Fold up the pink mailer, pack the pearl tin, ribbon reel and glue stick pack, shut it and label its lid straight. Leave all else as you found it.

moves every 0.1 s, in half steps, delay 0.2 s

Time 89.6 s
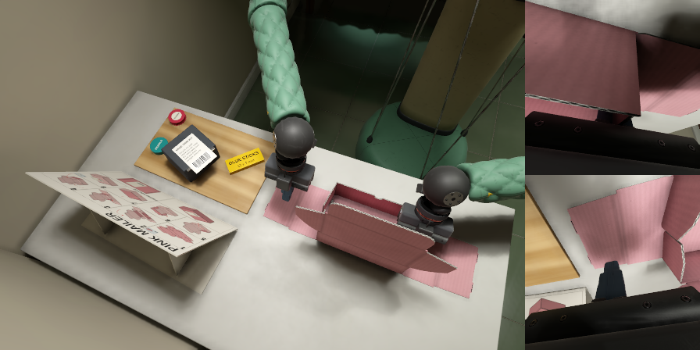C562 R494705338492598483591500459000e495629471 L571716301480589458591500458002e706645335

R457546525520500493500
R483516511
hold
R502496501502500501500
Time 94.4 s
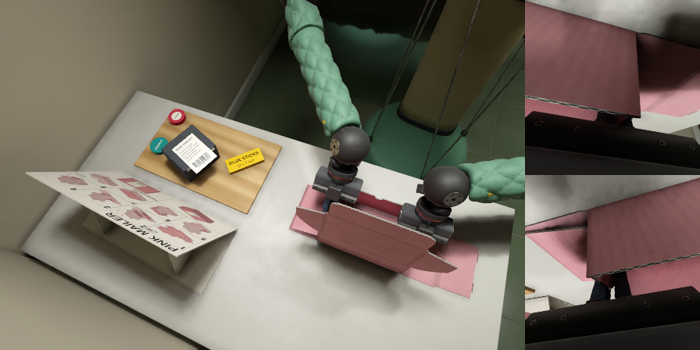C562 R524712325479586454590499457007e515651474 L572716301480589458591500458002e706645335

R496514503
hold
R496510503
hold
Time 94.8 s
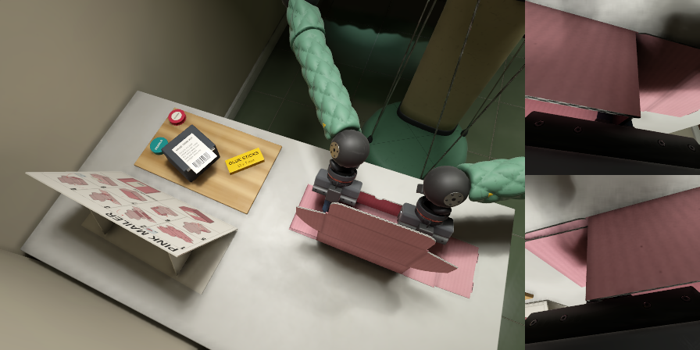C562 R524715326479587455591500458005e515651474 L572716301480589458591500458002e706645335

hold
hold
R502502501499502502515
R502488501
R502454501
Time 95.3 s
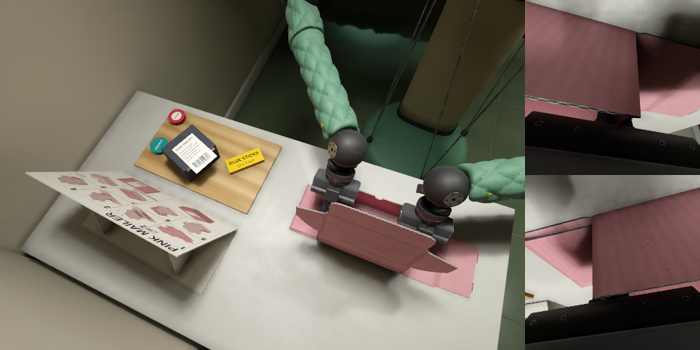C562 R523715326480587455591500458003e515651474 L572716301481589458591500458002e706645335

R500418500
R500402500506500497500
R494408503515500492500e468462467
R473436513524500490500
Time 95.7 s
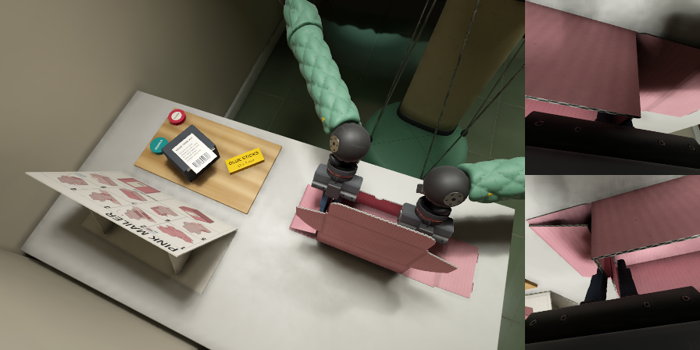C562 R523703326479587455591500458018e512648474 L572716301480589458591500458002e706645335

R450468525530500487482
R433484532531500485500
R424488536531500485500
R418494542531500485500
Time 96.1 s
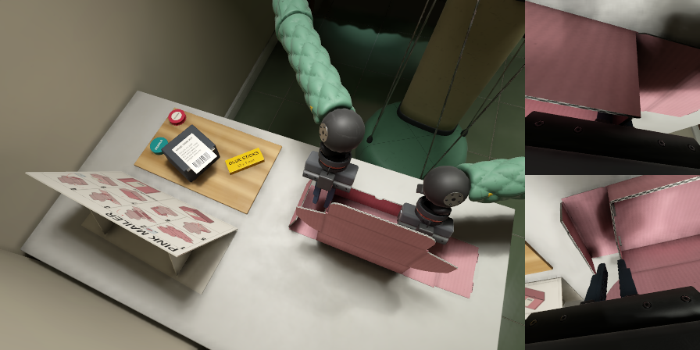C562 R515692329487595472591500458001e504639470 L572716301480589458591500458002e706645335

R425500539527500487500
R453502525515500492500
R485498508
hold
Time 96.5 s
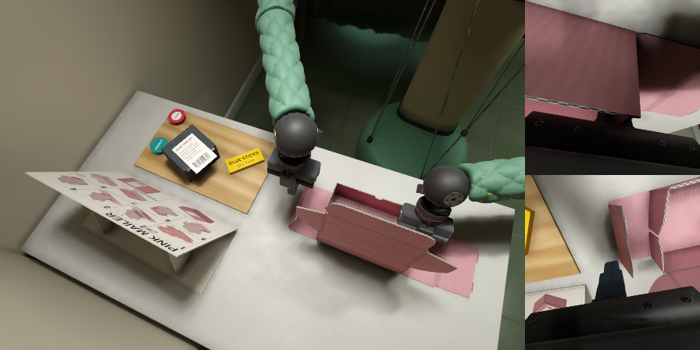C562 R498691337497600493591500458000e500633468 L572716301481589458591500458002e707645335

hold
hold
hold
R503498499
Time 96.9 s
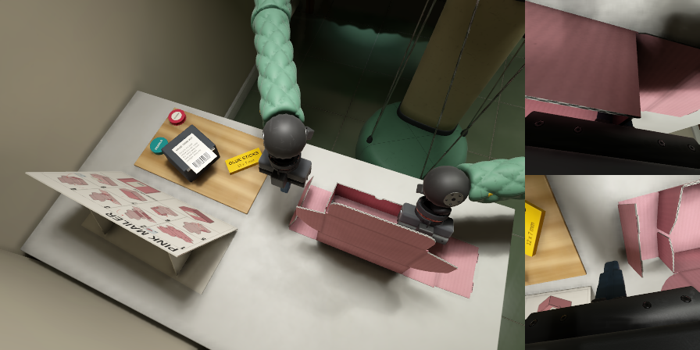C562 R497691338497600493591500458000e499633468 L572716301480589458591500458002e706645335

hold
R503498499
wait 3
R505528498500500496500
R511560497501500489500
R513572498500500487500
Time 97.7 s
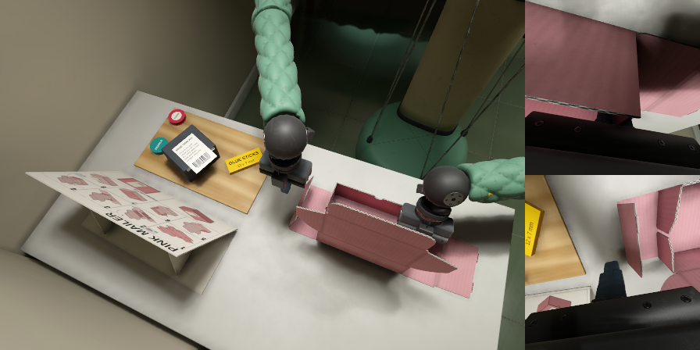C562 R498694337499600493591498458000e500634467 L572716301480589458591500458002e706645335

R511570497500500487500e524518477
R511570497500498487500
R511566497499500488500
R511548497499500493500
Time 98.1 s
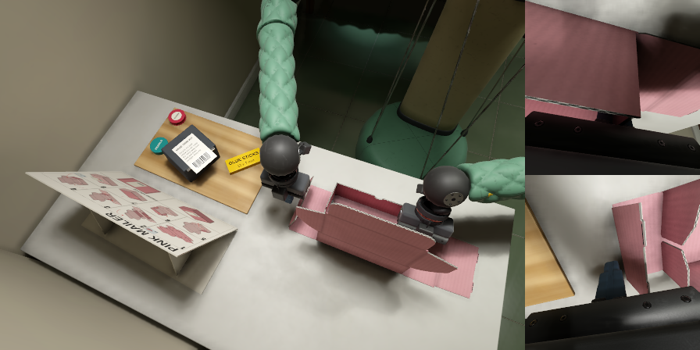C562 R500710336509599494590489458000e505639465 L572716301480589458591500458002e706645335

R508524498
R511506497
R516500495
R517494493497500494500
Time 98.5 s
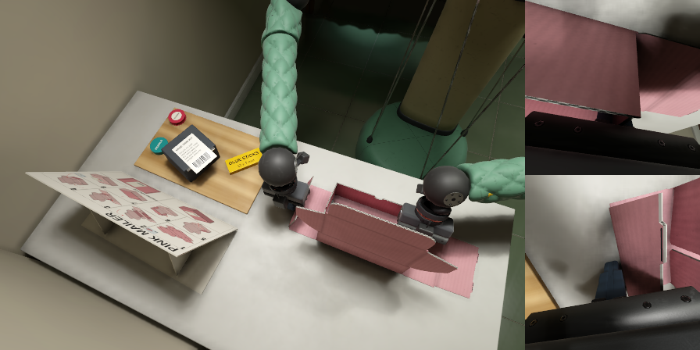C562 R501717336512599494590486458000e508641463 L572716301480589458591500458002e706645335

R512488495492500485500
R511482497488500475500
R514480496485500469500
R517476493484500466500
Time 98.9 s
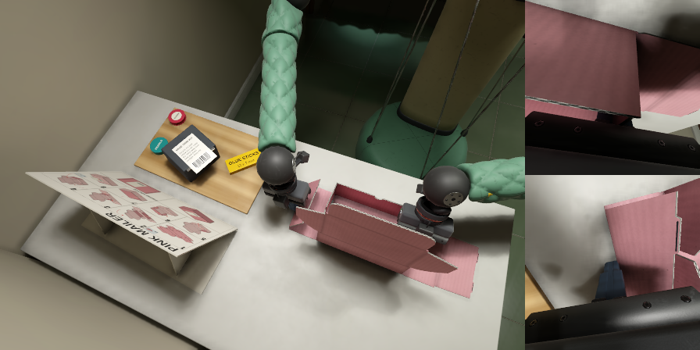C562 R503716335522597490588476459000e509642465 L572716301481589458591500458002e706645335

R524472490481500467500
R534466487476506478500
R543464483471512491500
R552468480470514497500
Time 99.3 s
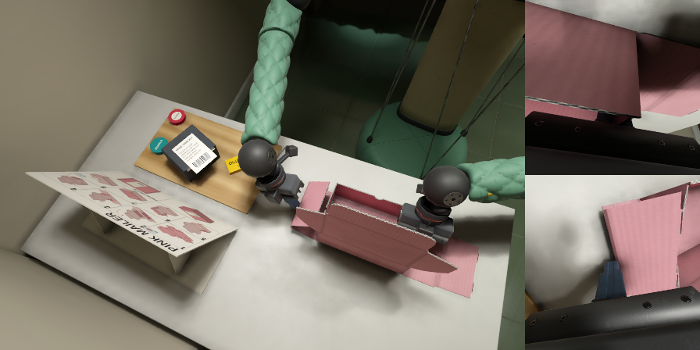C562 R505710334541588476579452462000e510645470 L572716301481589458591500458002e707645335

R557478478469516499500
R561486476469516499500e534536534
R559498479475516500500
R544510485486510501500
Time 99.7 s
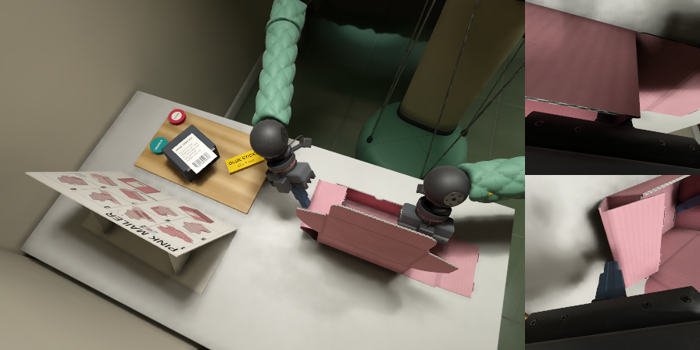C562 R513701330537579451575444465000e514651481 L572716301481589458591500458002e706645335

R523518494496502500500
R512520499
hold
hold
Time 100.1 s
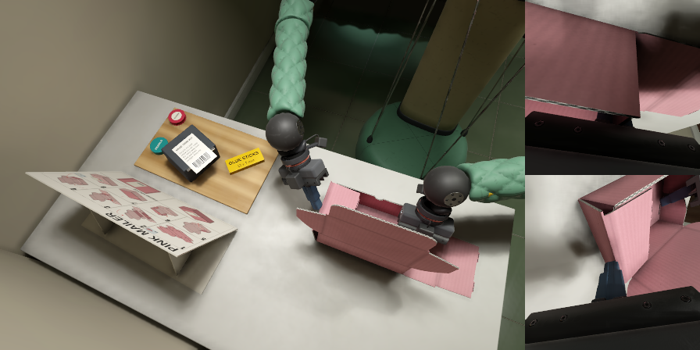C562 R517700328535574443573440466000e517654484 L572716301481589458591500458002e706645335

hold
hold
hold
hold
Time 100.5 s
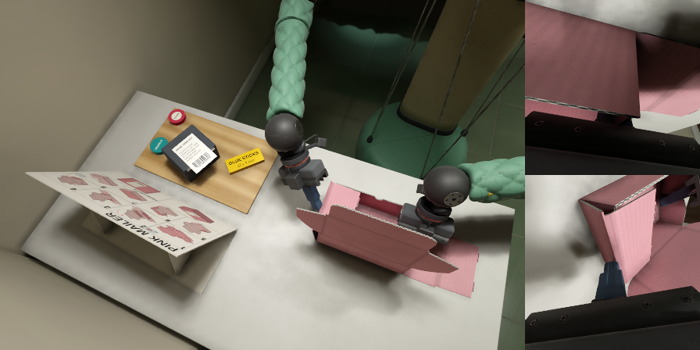C562 R517700328535574443572440466000e517654484 L572716301481589458591500458002e706645335

R502506501493506505518
R497496501482512504536
R497490501482510499500
R504486500487506495540
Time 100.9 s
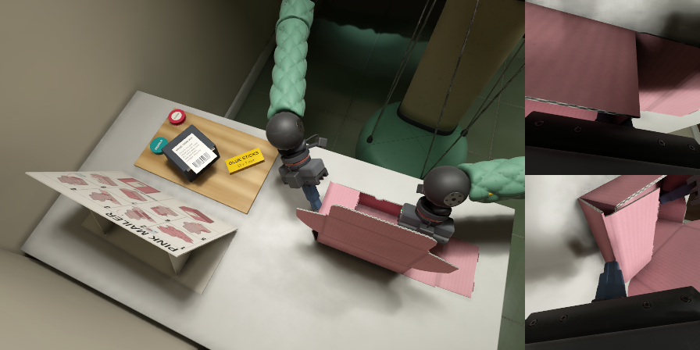C562 R517700328532570436571438467000e519656487 L572716301481589458591500458002e706645335

R520484493494504499540
R535488485501502507540
R543492483505500512540
R543504483508500515522
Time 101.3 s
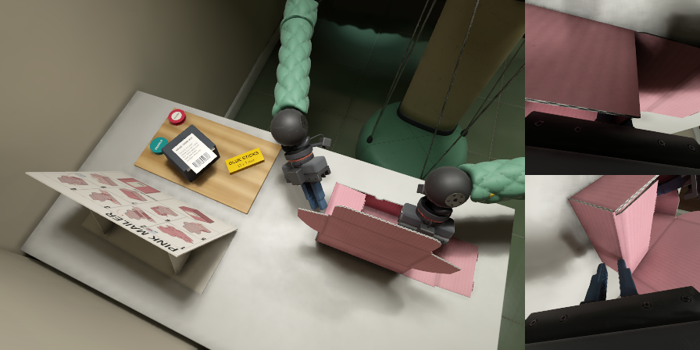C562 R520698326529567432571437468040e522658489 L572716301481589458591500459002e706645335

R533506486506500514500
R520512493506500514503
R514524496509500521500
R511536497514500528489
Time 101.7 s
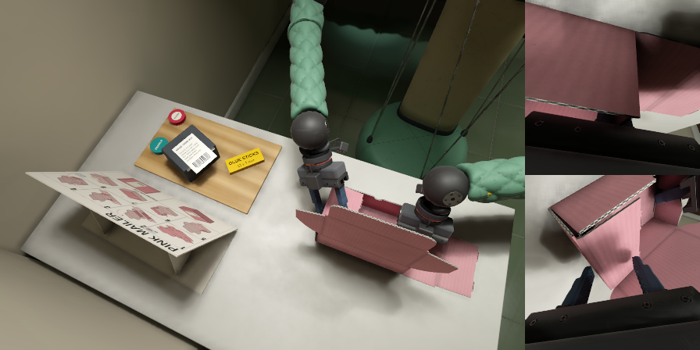C562 R527700323521573435577447465065e524659485 L572716301481589458591500459002e706645335

R505542498517500532500
R504542502515500531490
R501536503515498531490
R494524503515498531472
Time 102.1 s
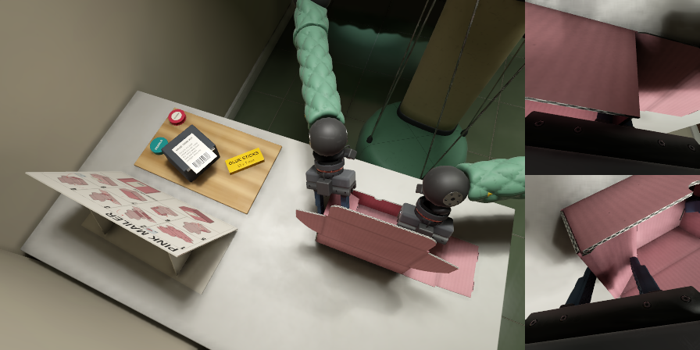C562 R527707323502583444587471460051e525659480 L572716301481589457591500459002e706645335

R492512502515500531500
R502502501513500527490
R498496504508498515490
R495494504503498504490
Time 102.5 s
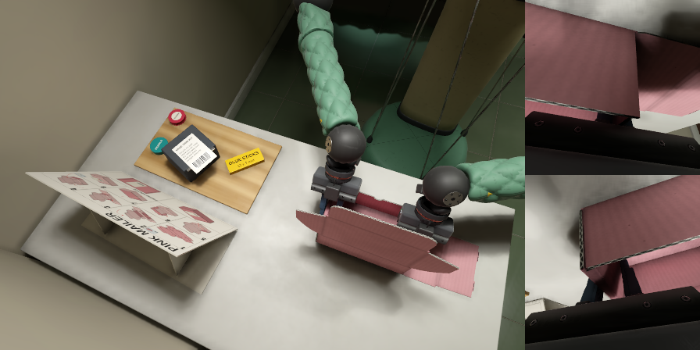C562 R524710324481586453591498459025e525659476 L572716301481588457591500459002e706645335

R495496504502500501490
R496498503504500502490
R496512503503500504490
R499526502503500504490
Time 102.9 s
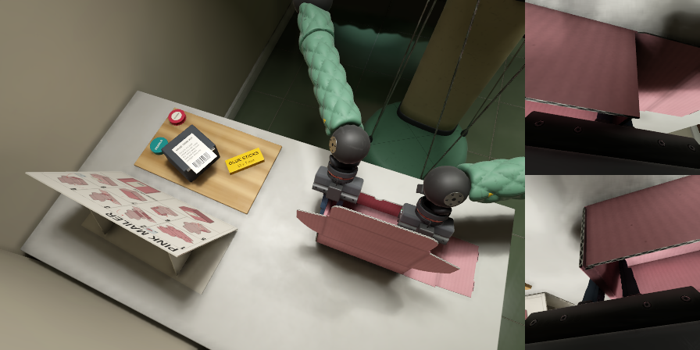C562 R524709324481587454591498459021e525658476 L572716301481588458591500459002e706645335

R498534504
R498544504503502504500
R498548504
R498550504
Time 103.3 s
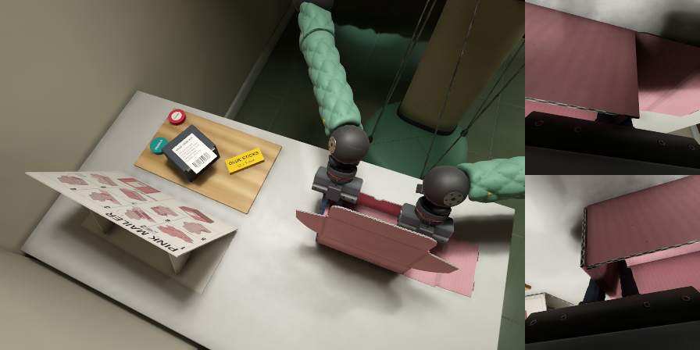C562 R524710324481586452591498459021e525658476 L572716301481588457591500459002e705645336

hold
R498540504
hold
hold
